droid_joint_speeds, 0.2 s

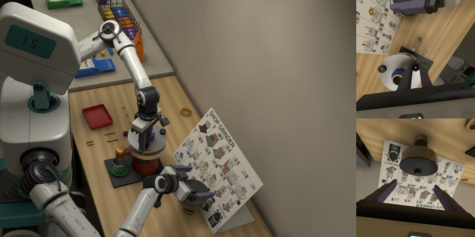R joints 60 55 -70 115 -147 46 -130, 603 -155 174, 78 34 -53, -40 92 1, 128. L joints 120 13 -113 97 -62 74 29, 417 18 208, 0 0 -100, -71 -71 0, 23. Torso joints 312. Base. Camera 171 -1042 1434, 23 68 -70, 97 -21 12

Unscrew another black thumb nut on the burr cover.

[0.02, 0.01, 0.01, 0.01, 0.03, 0.02, -0.01, 0.00, 0.29, -0.13, -0.32, -0.01, 0.34, -0.24, 2.04, 1.00, -0.011, 0.000, 0.000, 0.00]
